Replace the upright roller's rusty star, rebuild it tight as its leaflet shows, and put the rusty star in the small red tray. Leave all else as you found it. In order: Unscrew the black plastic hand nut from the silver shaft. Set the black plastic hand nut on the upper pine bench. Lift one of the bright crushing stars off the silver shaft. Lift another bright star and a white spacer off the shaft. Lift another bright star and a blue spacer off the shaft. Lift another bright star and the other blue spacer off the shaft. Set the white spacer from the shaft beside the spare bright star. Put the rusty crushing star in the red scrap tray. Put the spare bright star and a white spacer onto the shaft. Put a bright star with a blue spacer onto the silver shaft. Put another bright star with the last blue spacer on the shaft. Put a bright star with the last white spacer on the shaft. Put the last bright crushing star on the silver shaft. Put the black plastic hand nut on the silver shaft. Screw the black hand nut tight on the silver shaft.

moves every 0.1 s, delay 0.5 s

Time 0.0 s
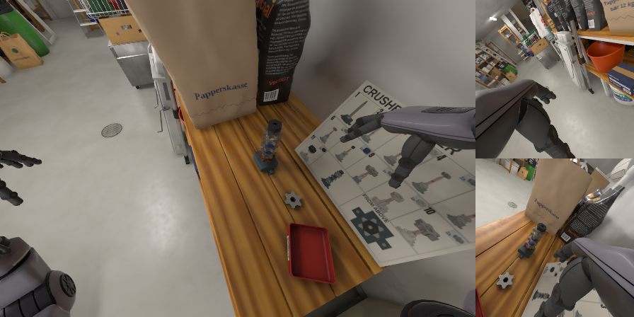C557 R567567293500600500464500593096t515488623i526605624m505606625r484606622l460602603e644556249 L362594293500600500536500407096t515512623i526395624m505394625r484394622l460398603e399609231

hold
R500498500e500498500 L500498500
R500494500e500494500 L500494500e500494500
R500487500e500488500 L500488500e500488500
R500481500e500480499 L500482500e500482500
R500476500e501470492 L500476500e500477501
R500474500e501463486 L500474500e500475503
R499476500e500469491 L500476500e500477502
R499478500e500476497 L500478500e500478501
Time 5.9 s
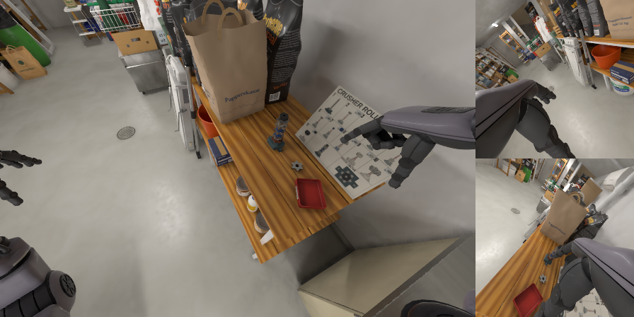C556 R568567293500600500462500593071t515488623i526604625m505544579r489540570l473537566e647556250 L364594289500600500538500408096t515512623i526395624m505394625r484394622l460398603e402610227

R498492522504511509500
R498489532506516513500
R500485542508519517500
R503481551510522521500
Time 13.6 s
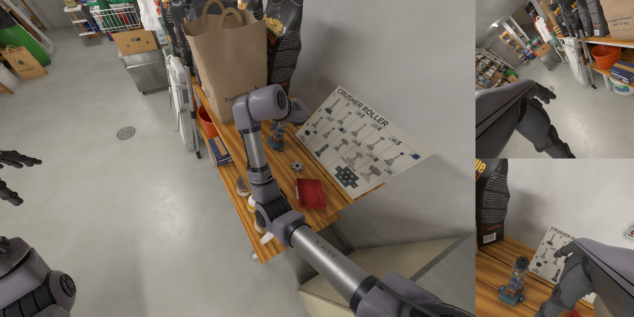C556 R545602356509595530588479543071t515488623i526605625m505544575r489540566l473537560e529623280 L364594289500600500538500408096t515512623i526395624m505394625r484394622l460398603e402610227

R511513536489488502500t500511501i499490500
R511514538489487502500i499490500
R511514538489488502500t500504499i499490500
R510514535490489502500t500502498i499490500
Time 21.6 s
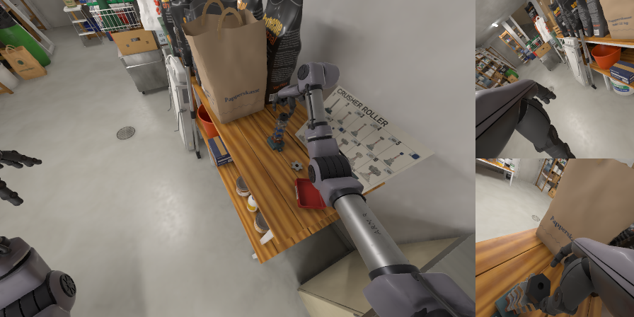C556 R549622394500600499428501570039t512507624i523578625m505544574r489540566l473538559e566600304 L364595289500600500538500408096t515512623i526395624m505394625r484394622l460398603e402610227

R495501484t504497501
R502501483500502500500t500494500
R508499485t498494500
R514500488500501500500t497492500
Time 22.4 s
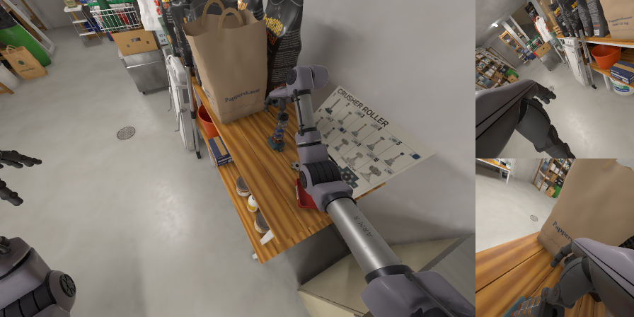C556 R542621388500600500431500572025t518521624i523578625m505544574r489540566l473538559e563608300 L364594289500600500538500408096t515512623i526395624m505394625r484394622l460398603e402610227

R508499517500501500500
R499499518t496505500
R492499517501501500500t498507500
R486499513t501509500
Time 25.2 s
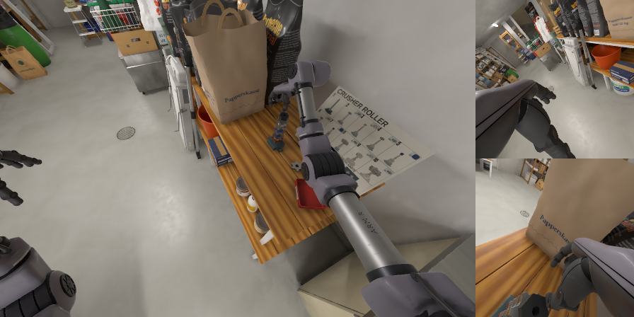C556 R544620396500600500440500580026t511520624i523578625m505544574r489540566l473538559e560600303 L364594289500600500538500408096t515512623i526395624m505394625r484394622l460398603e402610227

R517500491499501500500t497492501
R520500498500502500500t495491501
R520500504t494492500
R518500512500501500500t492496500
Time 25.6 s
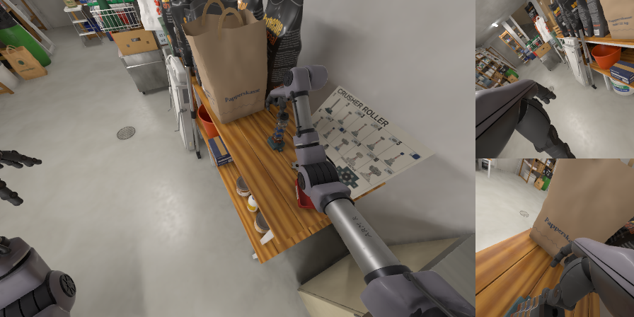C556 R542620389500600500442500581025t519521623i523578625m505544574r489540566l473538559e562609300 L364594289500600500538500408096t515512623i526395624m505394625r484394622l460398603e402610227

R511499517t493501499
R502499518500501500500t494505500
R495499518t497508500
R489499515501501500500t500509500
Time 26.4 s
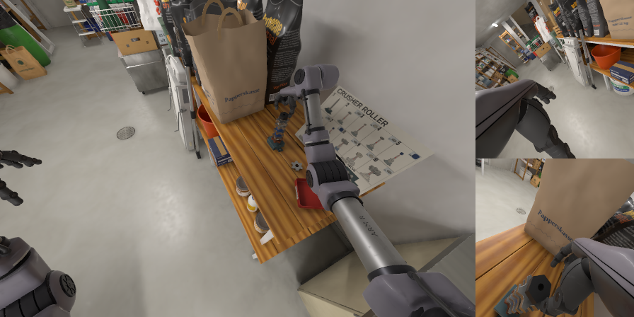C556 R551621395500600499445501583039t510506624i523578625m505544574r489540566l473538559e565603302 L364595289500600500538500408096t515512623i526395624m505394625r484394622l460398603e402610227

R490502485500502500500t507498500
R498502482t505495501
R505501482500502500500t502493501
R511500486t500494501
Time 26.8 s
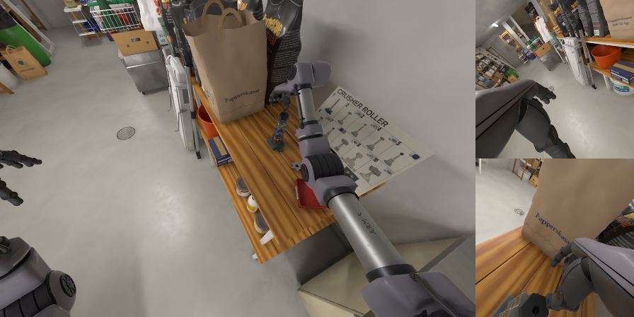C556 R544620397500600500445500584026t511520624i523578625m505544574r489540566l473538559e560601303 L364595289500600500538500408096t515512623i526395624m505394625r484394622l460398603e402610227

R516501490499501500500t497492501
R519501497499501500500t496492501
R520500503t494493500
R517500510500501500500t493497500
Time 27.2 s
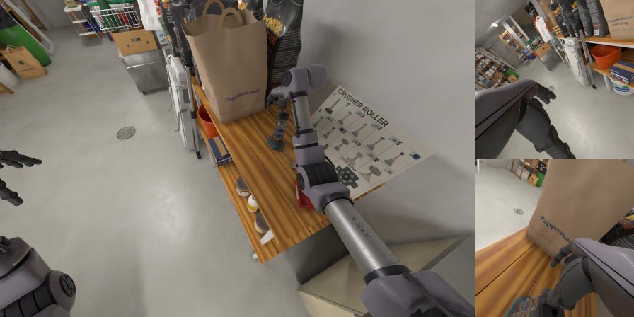C556 R543620390500600500448499585025t520521624i523578625m505544574r489540566l473538559e561609299 L364594289500600500538500408096t515512623i526395624m505394625r484394622l460398603e402610227

R512499515t492501499
R503499518500501500500t494505500
R496499518t496508500
R489499516501501500500t499510500
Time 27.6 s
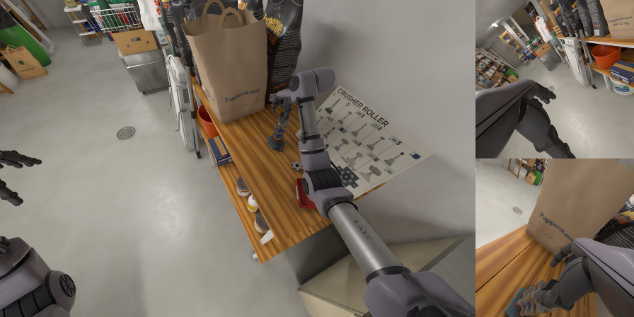C556 R549620388500600499449500586036t520510625i523578625m505544574r489540566l473538559e566611299 L364594289500600500538500408096t515512623i526395624m505394625r484394622l460398603e402610227

R485499512t502511500
R481500505501501500500t505510500
R480500498500502500500t507507500
R484502490t506502500
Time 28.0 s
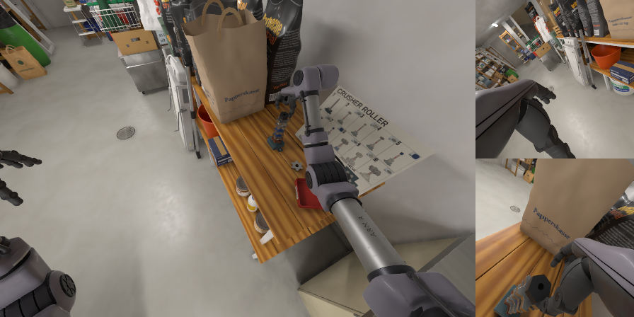C556 R552620395500600499451501587040t510506624i523578625m505544574r489540566l473538559e565604302 L364595289500600500538500408096t515512623i526395624m505394625r484394622l460398603e402610227

R491501486t504499500
R497501483500501500500t502496500
R503501483500502500500t501495500
R510500486t499494501
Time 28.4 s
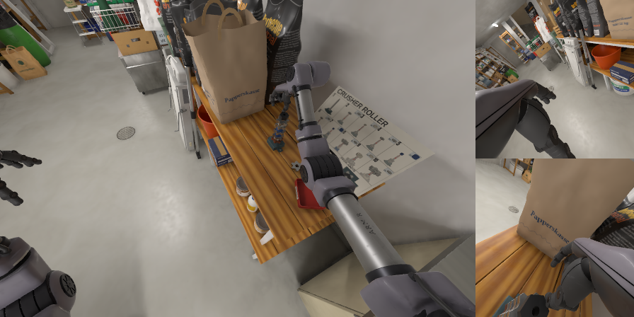C556 R545620397500600500452500588026t512519624i523578625m505544574r489540566l473538559e559602303 L364594289500600500538500408096t515512623i526395624m505394625r484394622l460398603e402610227

R514500490t498495501
R511500494t497495500
Rt495497500
R501499501500500500500t495500500
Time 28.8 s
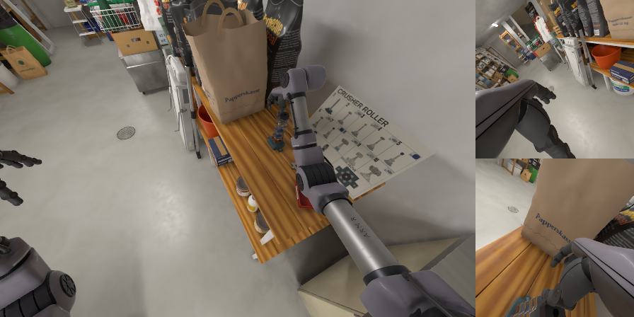C556 R543620390500600500454500589028t517518624i523578625m505544574r489540566l473538559e560610299 L364594289500600500538500408096t515512623i526395624m505394625r484394622l460398603e402610227

Rt496502500
R500500501t497504500
Rt497505500
R502500501t498506500
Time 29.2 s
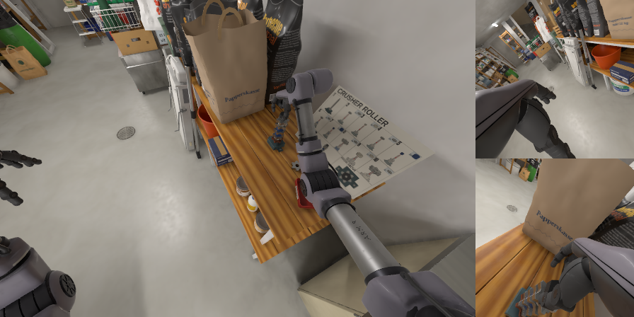C556 R547620387500600500455500589035t517511624i523578625m505544574r489540566l473538559e564613298 L364595289500600500538500408096t515512623i526395624m505394625r484394622l460398603e402610227

R508500502500500500500t498507499
R514500503500501500500t498508499
R513500499t498510499
R509500494
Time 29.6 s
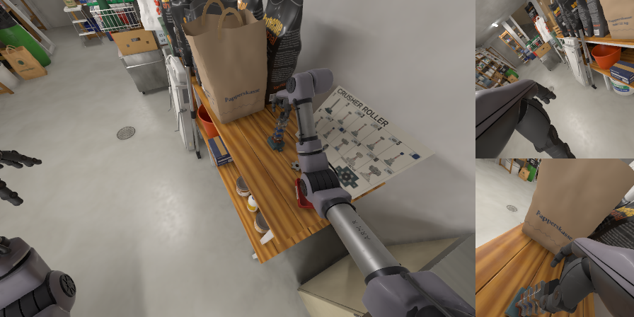C556 R547620387500600500455500589037t515509625i523578625m505544574r489540566l473538559e564613298 L364594289500600500538500408096t515512623i526395624m505394625r484394622l460398603e402610227

R504501494t501507500
R502500497t501503500
R501500499t502497500
hold
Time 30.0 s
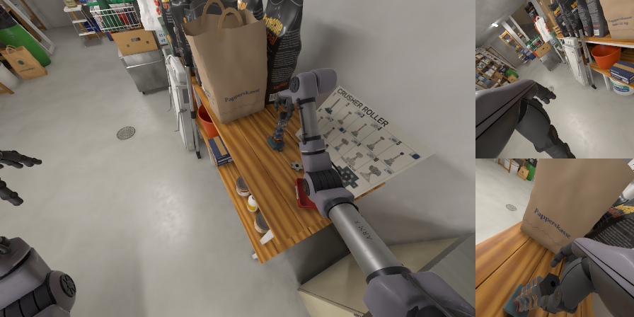C556 R551620388500600500456500590033t513513624i523578625m505544574r489540566l473538559e567613298 L364594289500600500538500408096t515512623i526395624m505394625r484394622l460398603e402610227

Rt501496500
hold
hold
R500500500500483500500t500502500i500499500
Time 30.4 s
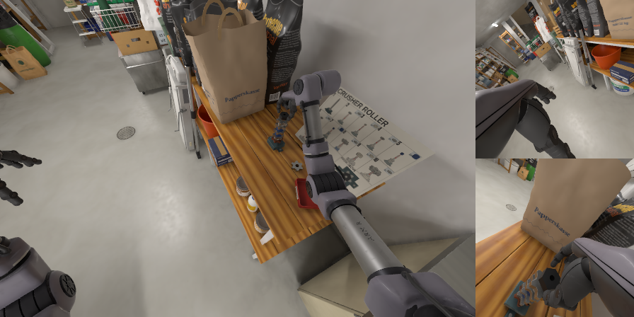C556 R552620386500600500456500590028t514518624i523578625m505544574r489540566l473538559e569614297 L364594289500600500538500408096t515512623i526395624m505394625r484394622l460398603e402610227

R500500501500470500500t501507500i500494500m500500499r500500499l500500499
R501499501501477500500t500501500i500499500m500500501r500499500l500499500
Rt500503500i500497500
Rt500503500i500496500m500500501l500500501
hold
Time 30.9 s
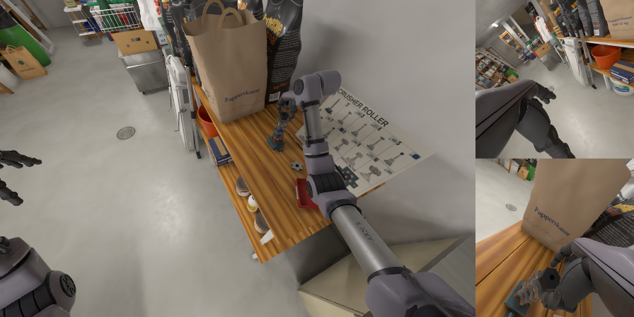C556 R552621386500600500453500588031t515515624i523578625m505544574r489540566l473538559e570613298 L364594289500600500538500408096t515512623i526395624m505394625r484394622l460398603e402610227

Rt500503500i500496500r500501500
Rt500503500i500496500
Ri500495500
Rt500503500i500496499
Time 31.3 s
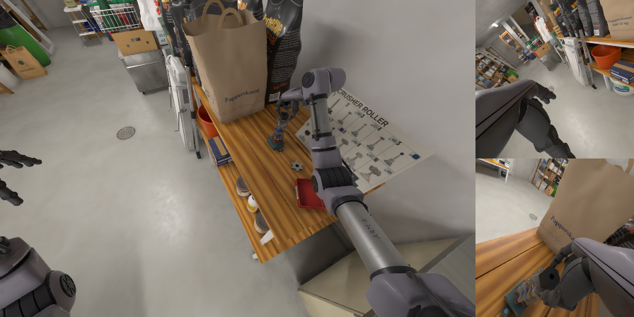C556 R553621386500600500431500573026t515519624i523575625m505544575r489540566l473537559e572610299 L364595289500600500538500408096t515512623i526395624m505394625r484394622l460398603e402610227

Rt501514497i499487496m500500497r500500498l500500498
Rt502524493i498477492r500500497
Rt503528491i498475490m500500497r500500497l500500497
Rt504528491i498473490m500500497r500500497
Rt505527492m500500497r500500497l500500498
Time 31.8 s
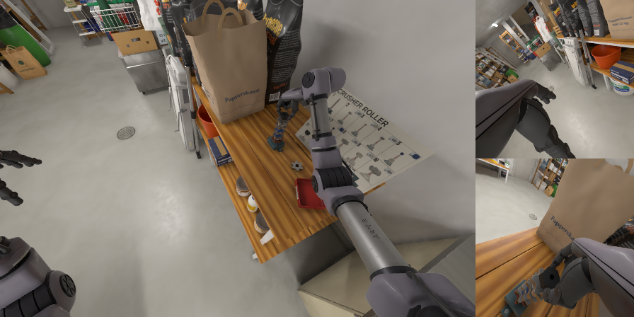C556 R553620386500600500432500573020t515522624i522569626m505544575r489540566l473537560e572610299 L364594289500600500538500408096t515512623i526395624m505394625r484394622l460398603e402610227

Rm500500497r500500497l500500498
Rm500500497r500500497l500500498
hold
Rt507527491m500500497r500501497l500501498
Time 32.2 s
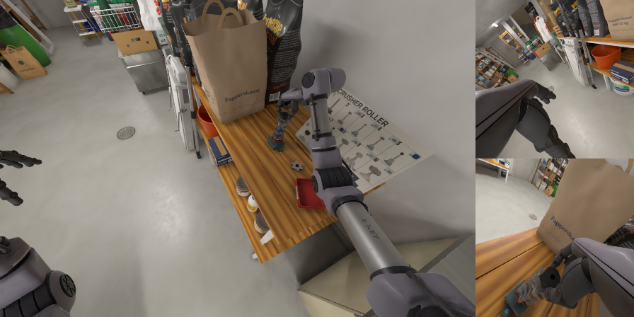C556 R553621386500600500432500573017t513524624i522568625m505544571r489540563l473538557e572610299 L364594289500600500538500408096t515512623i526395624m505394625r484394622l460398603e402610227

hold
R500500501m500500497l500501498
R500500501m500501498r500501499l500501498
hold
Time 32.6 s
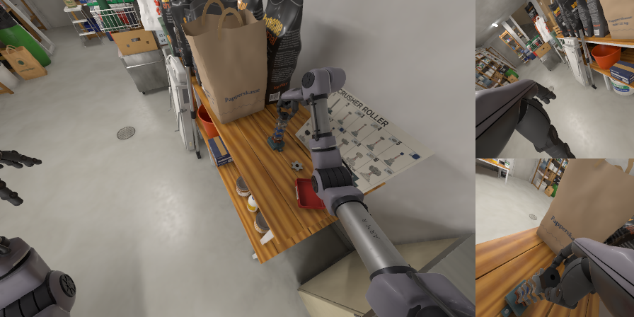C556 R553620386500600500432500573017t513524624i522568625m505544567r489540559l473538555e572610299 L364594289500600500538500408096t515512623i526395624m505394625r484394622l460398603e402610227

hold
R500499501500492500500r500501499l500501499
R500499501500484500500
R500499501500475500500
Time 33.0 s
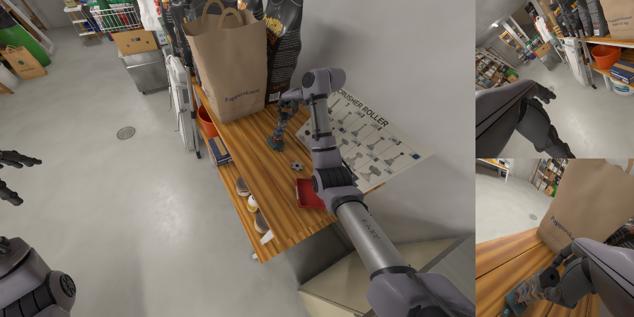C556 R553620386500600500432500573017t514524624i522568625m505544563r488542556l473539552e572610299 L364594289500600500538500408096t515512623i526395624m505394625r484394622l460398603e402610227

R499498501500470500500
R499497501500473500500
R499498500500480500500
R500499500500490500500
hold
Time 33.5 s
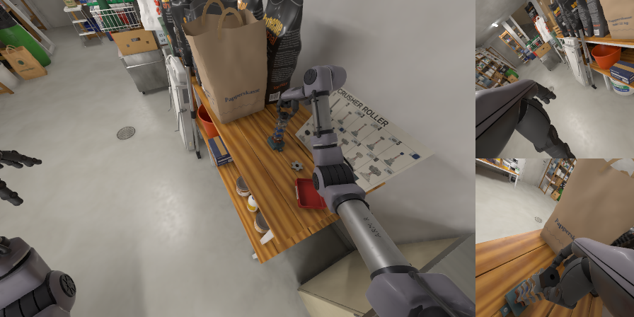C556 R552620386500600500421500561017t515524624i522568625m505545563r488543555l472540551e572604302 L364595289500600500538500408096t515512623i526395624m505394625r484394622l460398603e402610227

hold
R500500500500500500500
R500499500
R500493500
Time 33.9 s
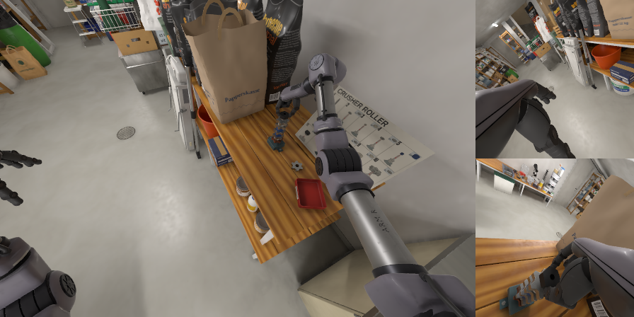C556 R552620386500600500404500530017t515524624i522568625m505545563r488543555l472540551e570593306 L364595289500600500538500408096t515512623i526395624m505394625r484394622l460398603e402610227

R499486501
R496481502500503500500
R492482503500506500500
R486490505500511500500
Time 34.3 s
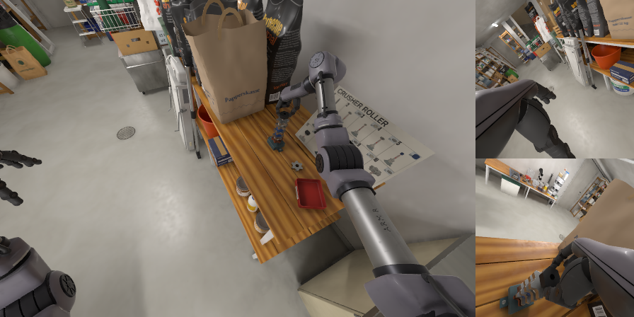C556 R552620386500600500404500529017t514524624i522568625m505545563r488543555l472540551e570593306 L364594289500600500538500408096t515512623i526395624m505394625r484394622l460398603e402610227

R481499507500515500500
R479506507500518500500
R479508507500519500500
R481512506500519500500
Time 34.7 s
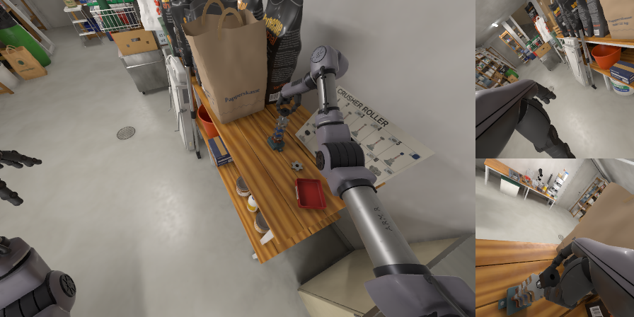C556 R551614387500600500405500531017t514524624i522568625m505545563r488543555l472540551e568590307 L364594289500600500538500408096t515512623i526395624m505394625r484394622l460398603e402610227

R484515504500519500500
R487520502500519500500
R490522501500519500500
R490524500500518500500
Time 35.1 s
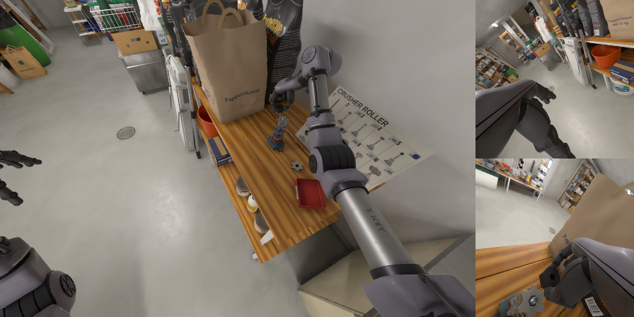C556 R543614390500600500415500552017t514524624i522568625m505545563r488543555l472540551e563596305 L364594289500600500538500408096t515512623i526395624m505394625r484394622l460398603e402610227

R490525500501519499500
R490524501501519499500
R489524501500519500500
R490523501500518500500
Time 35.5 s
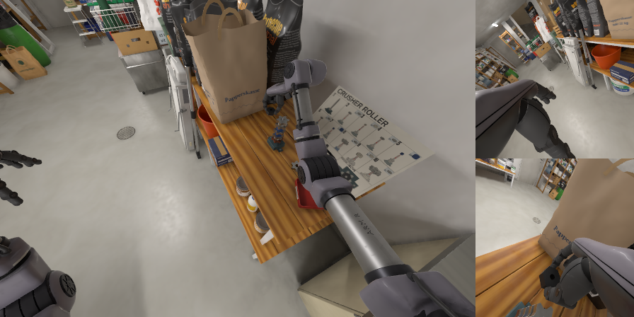C556 R537621391500600499433500574017t514524624i522568625m505545563r488543555l472540551e558606301 L364594289500600500538500408096t515512623i526395624m505394625r484394622l460398603e402610227

R490523500500518500500
R490524500500519499500
R489524500501519499500
R490524500501518500500
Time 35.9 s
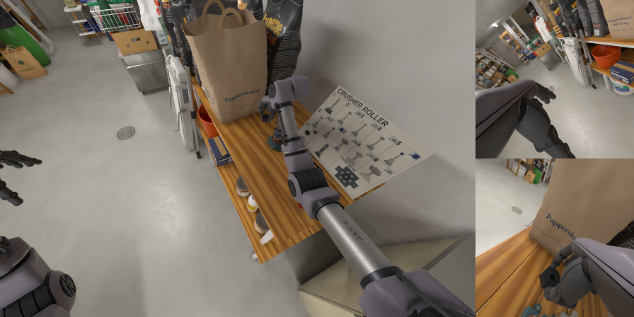C556 R532631391500600500457500590017t514524624i522568625m505545563r488543555l472540551e552614296 L364594289500600500538500408096t515512623i526395624m505394625r484394622l460398603e402610227

R490525500500519500500
R489524501500519500500
R489524501500518499500
R493531500500514499500
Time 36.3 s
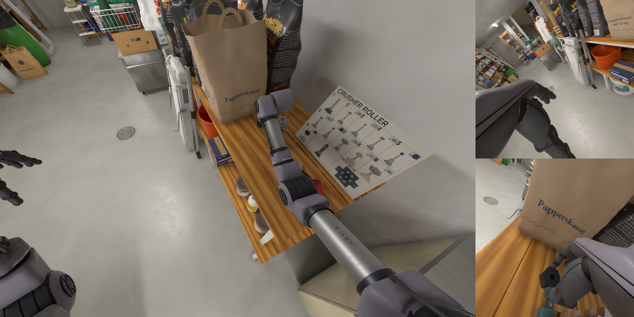C556 R528641391500600499483501599017t514524624i522568625m505545563r488543555l472540551e545618292 L364594289500600500538500408096t515512623i526395624m505394625r484394622l460398603e402610227

R495536500501509500500
R498531499
R499520500500501500500t504521494i498479493
R500509501t501507499i499493499
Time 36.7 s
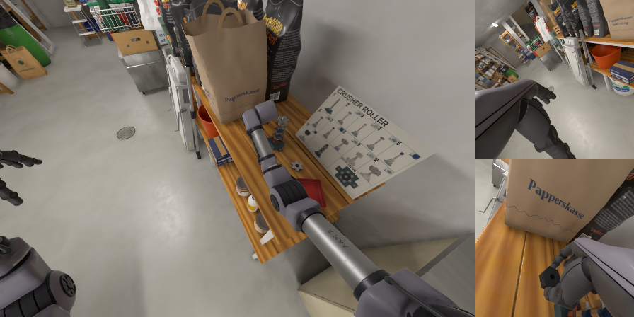C556 R524652391500600500511500599017t514524624i522568625m505545563r488543555l472540551e538618289 L364594289500600500538500408096t515512623i526395624m505394625r484394622l460398603e402610227

Rt500499500i500501500
hold
hold
Rt500499500i500500499
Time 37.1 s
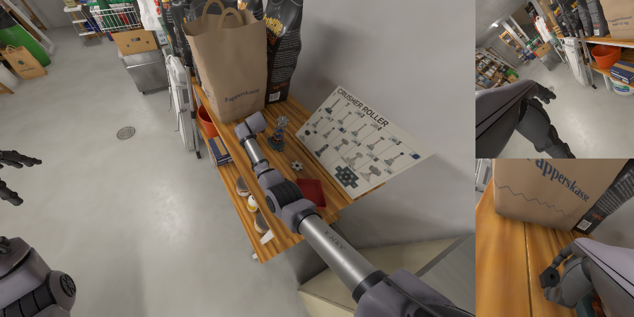C556 R522665391500600500522500598017t514524624i522568625m505545563r488543555l472540551e537618289 L364595289500600500538500408096t515512623i526395624m505394625r484394622l460398603e402610227

Rt500497500i500502500
Rt501494500i501506500m500499503r500499503l500499502
Rt501495500m500499507r500497506l500499504
Rt501498500i500502500m500498507r500498507l500499505
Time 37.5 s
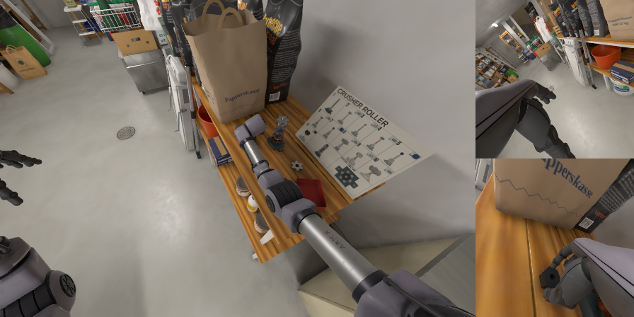C556 R522666391500600500522500597021t514522624i523571626m505545563r488543555l472540551e537618289 L364595289500600500538500408096t515512623i526395624m505394625r484394622l460398603e402610227

Rm500500506r500499506l500499505
Rm500500504r500500504l500499504
Rm500501503r500500503l500499503
hold
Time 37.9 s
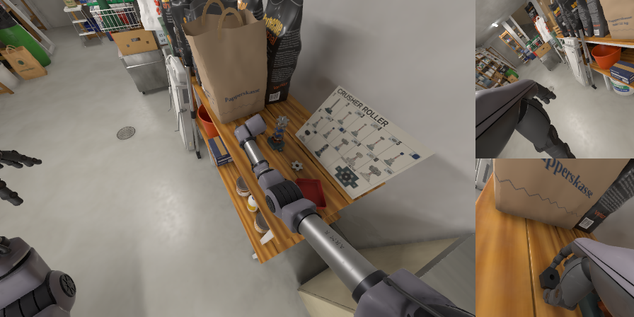C556 R522666391500600500522500597026t514518624i523575625m505544565r488542557l472539552e537618289 L364594289500600500538500408096t515512623i526395624m505394625r484394622l460398603e402610227

hold
R500492500t500497500i500503500
R500482500t500498500
R501468501500500502500t500496500i501505500
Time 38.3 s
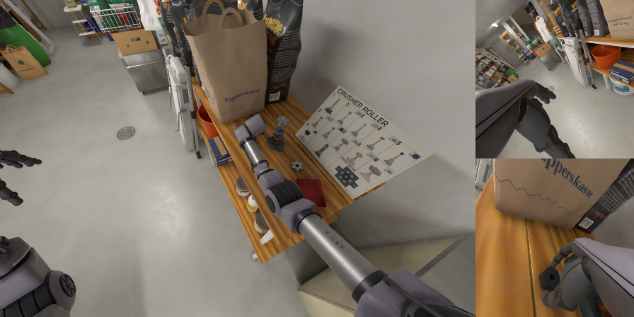C556 R522666391500600500522500597027t515517624i523575625m505543573r489540565l473538558e537618289 L364594289500600500538500408096t515512623i526395624m505394625r484394622l460398603e402610227

R504458501500500504500
R508452503501500507500
R512451504501500509500
R517453503500500511500
